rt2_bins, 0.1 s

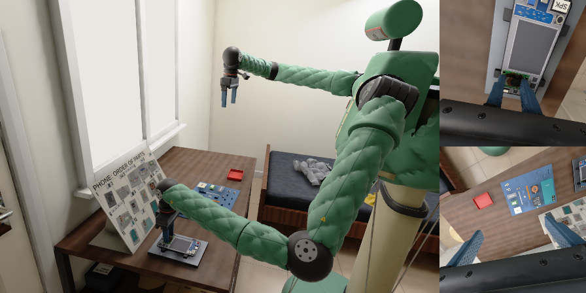R 681 81 504, 0 0 -100, 0 100 0, 110. L 714 538 43, 0 0 -100, -14 99 0, 27. Camera 262 1160 720, 36 -86 -36, -91 -41 6

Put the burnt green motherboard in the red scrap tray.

0 128 128 128 128 128 128 0 128 128 133 128 128 128 230
